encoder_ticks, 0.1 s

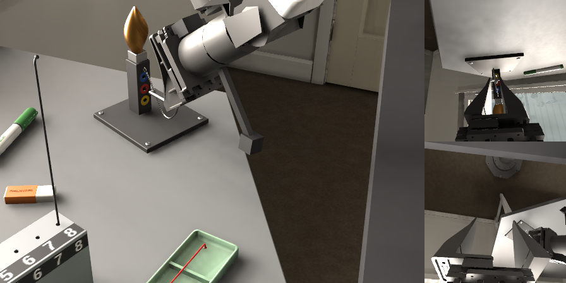R joints 33 16 84 79 90 34, 310 -107 188, 3 2 -100, 1 100 2, 75. L joints 30 17 130 -18 90 0, 445 80 54, 68 -39 -63, 50 87 0, 18. Camera 200 814 518, 21 -80 -56, -96 -26 2
2425,2227,3000,2943,3070,2431,75,2387,2236,3527,1846,3073,2045,18

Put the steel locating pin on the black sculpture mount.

2425,2227,3000,2943,3070,2431,75,2387,2244,3526,1842,3068,2044,14
